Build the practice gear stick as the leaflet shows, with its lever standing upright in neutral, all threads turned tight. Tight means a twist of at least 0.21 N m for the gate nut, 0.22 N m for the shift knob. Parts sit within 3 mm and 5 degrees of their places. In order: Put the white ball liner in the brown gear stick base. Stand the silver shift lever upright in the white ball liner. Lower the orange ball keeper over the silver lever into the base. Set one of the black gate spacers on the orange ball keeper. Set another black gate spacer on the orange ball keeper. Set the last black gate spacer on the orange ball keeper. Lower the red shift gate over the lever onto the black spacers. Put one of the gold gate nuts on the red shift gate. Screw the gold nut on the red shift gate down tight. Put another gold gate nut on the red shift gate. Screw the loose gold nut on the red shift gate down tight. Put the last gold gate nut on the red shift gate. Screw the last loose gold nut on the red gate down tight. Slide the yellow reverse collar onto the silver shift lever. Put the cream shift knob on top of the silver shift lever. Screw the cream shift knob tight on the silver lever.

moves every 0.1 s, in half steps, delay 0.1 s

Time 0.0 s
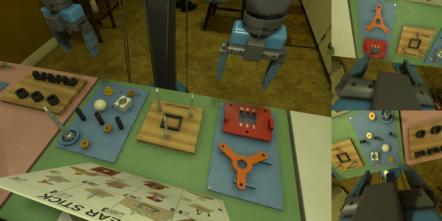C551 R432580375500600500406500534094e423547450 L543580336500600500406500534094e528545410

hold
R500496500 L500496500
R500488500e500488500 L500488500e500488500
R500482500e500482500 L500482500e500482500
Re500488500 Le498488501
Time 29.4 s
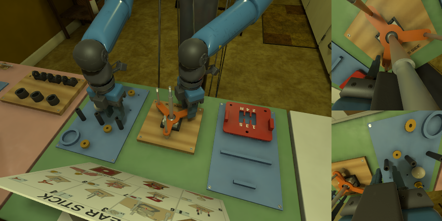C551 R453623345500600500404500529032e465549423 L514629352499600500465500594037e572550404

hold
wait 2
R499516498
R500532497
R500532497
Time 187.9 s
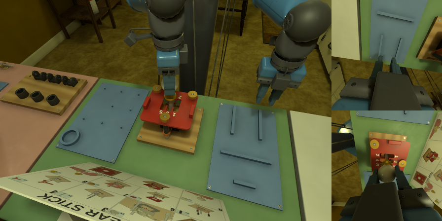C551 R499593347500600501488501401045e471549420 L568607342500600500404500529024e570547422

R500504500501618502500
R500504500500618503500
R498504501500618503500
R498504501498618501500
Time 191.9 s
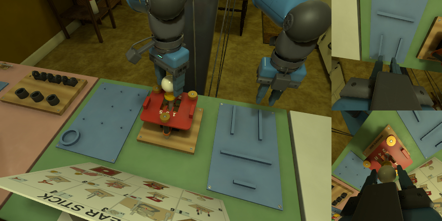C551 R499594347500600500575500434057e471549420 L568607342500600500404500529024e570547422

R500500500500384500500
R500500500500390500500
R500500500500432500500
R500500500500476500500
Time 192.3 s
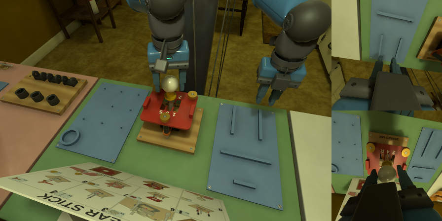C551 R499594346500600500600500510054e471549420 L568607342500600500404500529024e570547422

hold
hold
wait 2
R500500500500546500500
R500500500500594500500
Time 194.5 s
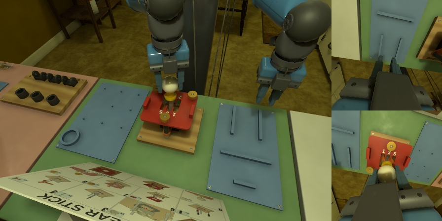C551 R499594346501600500400501498047e471549420 L568607342500600500404500529024e570547422

R498500501500608500500
R498500501500608500500
R500500500500610500500
R500500500500610500500
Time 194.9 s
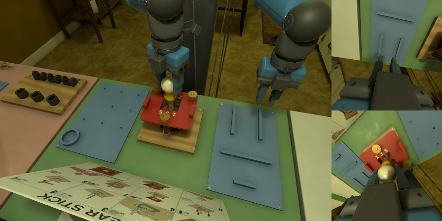C551 R499594346501600500431501572047e471549420 L568607342500600500404500529024e570547422

R500500500500608500500
R500500500500608500500
R500500500500610500500
R500500500500610500510
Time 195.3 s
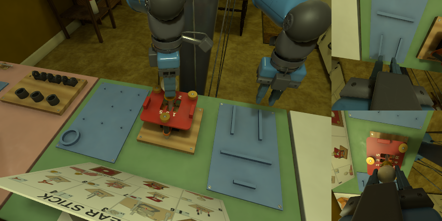C551 R499594346500600500507500600047e471549420 L568607342500600500404500529024e570547422

R500500500500608500500
R500500500500592500500
R500500500499514498500
R500500500499428498500
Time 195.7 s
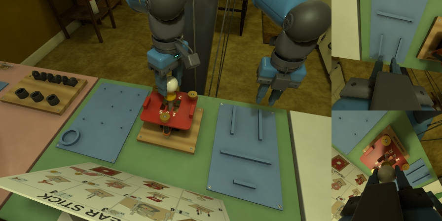C551 R499594346500600500576500566047e471549420 L568607342500600500404500529024e570547422

R500500500500390500500
R500500500500384500500
R500500500500382500500
R500500500500382500500
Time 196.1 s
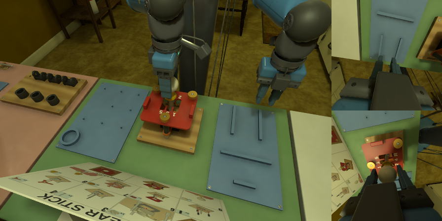C551 R499595346500600500516500599057e471549420 L568607342500600500404500529024e570547422

R501500502500382500500
R501498502500382500500
R500498500500382500500
R500500500500384500500
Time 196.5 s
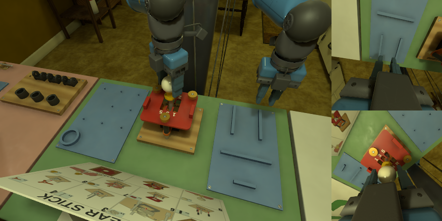C551 R499595347500600500433500574057e471549420 L568607342500600500404500529024e570547422

R500500500500384500500
R500500500500382500500
R500500500500382500500
R498500501500384500500
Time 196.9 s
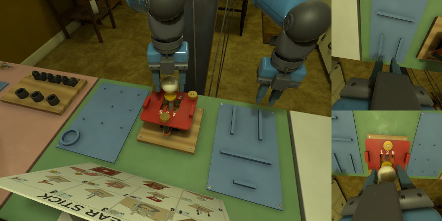C551 R499595346500600500400500494057e471549420 L568607342500600500404500529024e570547422

R498500501500384500500
R500500500500382500500
R500498500500382500500
R500498500500384500500
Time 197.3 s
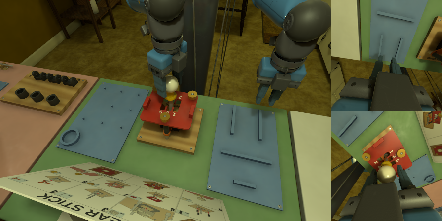C551 R499595347500600501443501418057e471549420 L568607342500600500404500529024e570547422

R500500500499382498500
R500500500499382498500
R500500500498384501500
R500500500498384501500
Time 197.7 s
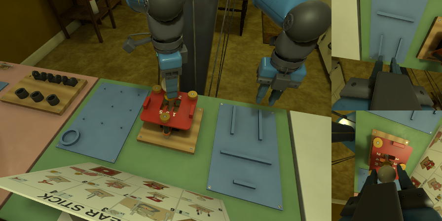C551 R499595347501600500528500404057e471549420 L568607342500600500404500529024e570547422

R500500500500382500500
R500500500500382500481
R500498500500382500500
R500498500500392500500
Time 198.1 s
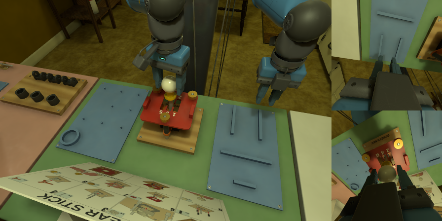C551 R499595346500600500593500462057e471549420 L568607342500600500404500529024e570547422

R500500500500432500500
hold
hold
hold
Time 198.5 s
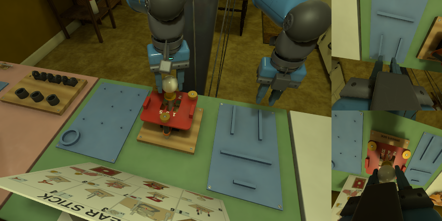C551 R499594346500600500599500514046e471549420 L568607342500600500404500529024e570547422

hold
hold
R500500500500550500500
R500500500500600500500
R500500500500616500500
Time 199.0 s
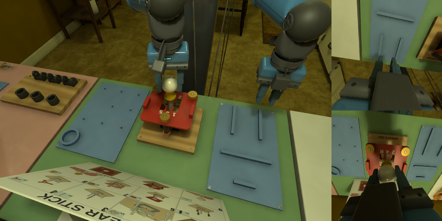C551 R499594346500600500599500487046e471549420 L568607342500600500404500529024e570547422

R500500500499616498500
R500500500499616498500
R502500499500618500500
R502500499500618500500
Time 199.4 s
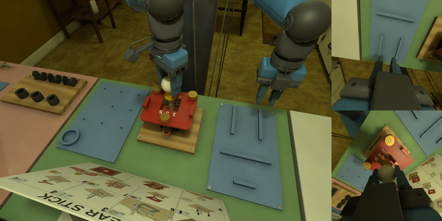C551 R499595347500600500553500415046e471549420 L568607342500600500404500529024e570547422

R502500499497618500500
R500500500497618500500
R499500498497616500500
R500500497497616500500
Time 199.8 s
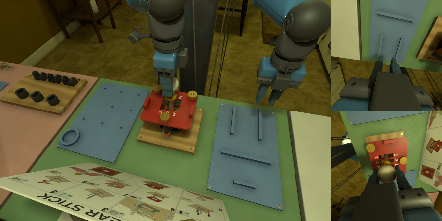C551 R499595347500600500466500406046e471549420 L568607342500600500404500529024e570547422

R500500497497618500500
R499500498498618501500
R499500498498618501500
R497500500498618501500
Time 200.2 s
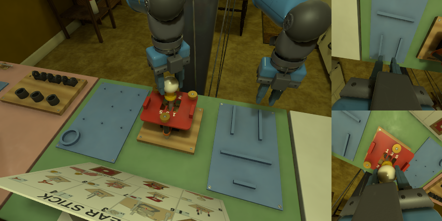C551 R499595347501600500406501467046e471549420 L568607342500600500404500529024e570547422

R498500501498618501500
R498500501501616502500
R498500501501616502500
R498500501500618500500
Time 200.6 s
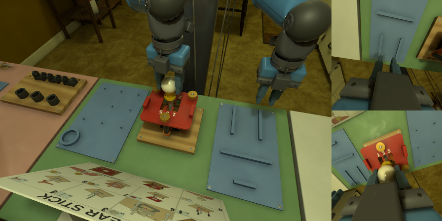C551 R499595346500600500415500553046e471549420 L568607342500600500404500529024e570547422

R500500500500618500500
R500500500500618500500
R500500500500618500500
R500500500500616500500
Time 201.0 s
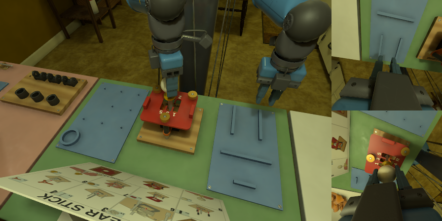C551 R499595347500600500489500599046e471549420 L568607342500600500404500529024e570547422

R500500500500616500511
R500500500499618498500
R500500500499602498500
R500500500500518500500
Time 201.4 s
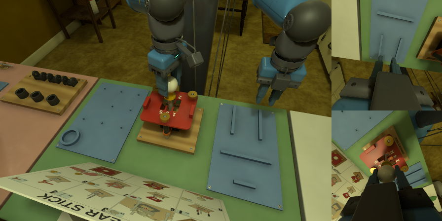C551 R499595347500600500570500572046e471549420 L568607342500600500404500529024e570547422

R500500500500430500500
R500500500500390500500
R500500500498382501500
R500500500500382500500
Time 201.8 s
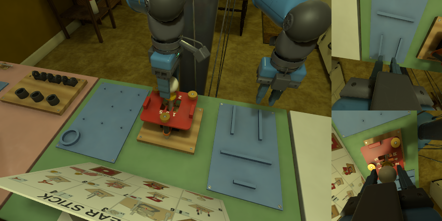C551 R499595346500600500527500596057e471549420 L568607342500600500404500529024e570547422

R501500502500382500500
R500500500500382500500
R500500500500384500500
R500498500500384500500
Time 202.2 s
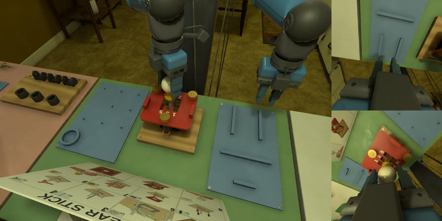C551 R499595346500600500441500581057e471549420 L568607342500600500404500529024e570547422

R500498500500382500500
R500500500501382502500
R500500500501382502500
R500500500500384500500
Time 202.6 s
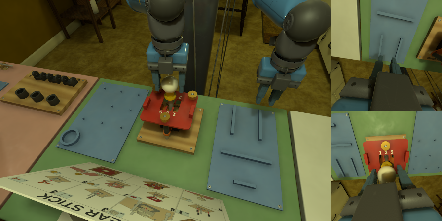C551 R499595346500600500400500504057e471549420 L568607342500600500404500529024e570547422

R500500500500384500500
R500500500500382500500
R501498502500382500500
R500498500500384500500
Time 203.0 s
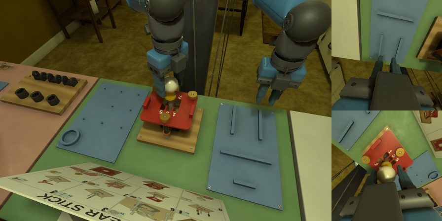C551 R499595346500600500434500425057e471549420 L568607342500600500404500529024e570547422

R500500500500382500500
R500500500500382500500
R500500500498382501500
R500500500498384501500
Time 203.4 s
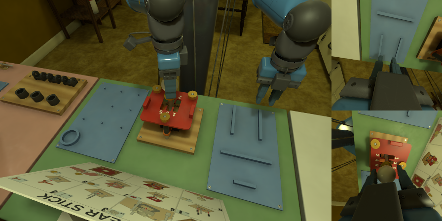C551 R499595346500600500518500402057e471549420 L568607342500600500404500529024e570547422

R500500503500384500500
R498500501500382500500
R500500500500382500481
R500500500500384500500
